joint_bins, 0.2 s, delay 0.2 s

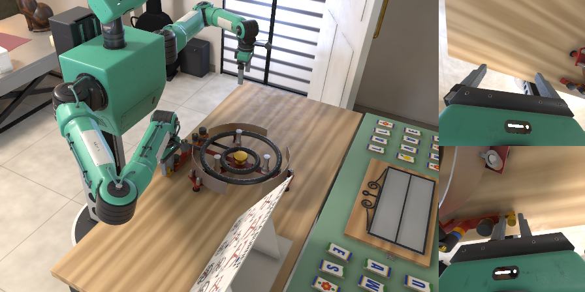R joints 79 34 -94 142 75 -92 108, 314 -97 40, 1 -1 -100, 1 -100 1, 28. L joints 91 99 -79 133 -82 99 -135, 343 457 173, 0 0 -100, 18 -98 0, 110. Torso joints 557. Base. Camera 968 -973 1006, -36 70 -62, 88 48 3

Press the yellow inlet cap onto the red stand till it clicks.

138 127 140 131 147 123 130 65 128 128 128 128 128 128 128 255 128 128 128 128
